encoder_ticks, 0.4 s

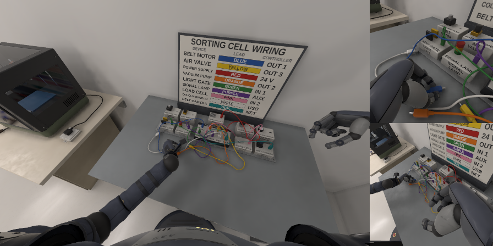R joints -10 135 -40 101 17 68 122, 340 -411 1160, -41 64 -66, 91 35 -22, 16, tips 15 25 124, 15 69 125, 6 43 74, -10 40 66, -22 39 59. L joints 8 12 -46 94 -29 -62 115, 518 43 814, 44 -44 -78, -70 -71 0, 1, tips 16 -35 124, 17 -57 126, 6 -44 68, -10 -40 60, -21 -40 54. Torso joints 790. Base. Head 0 50. Camera 126 0 1496, 64 0 -77, 0 -100 0
1934,3580,1590,3195,2242,2818,3441,16,15,25,124,15,69,125,6,43,74,-10,40,66,-22,39,59,2142,2185,1527,3120,1715,1341,3361,1,16,-35,124,17,-57,126,6,-44,68,-10,-40,60,-21,-40,54,790,0,0,2048,2048,2622

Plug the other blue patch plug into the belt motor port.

1934,3580,1591,3195,2242,2818,3442,16,15,25,124,15,69,125,6,43,74,-10,40,66,-21,39,59,2178,2194,1530,3201,1757,1262,3282,0,17,-43,122,18,-49,124,6,-44,65,-10,-41,57,-21,-41,52,790,0,0,2048,2048,2622
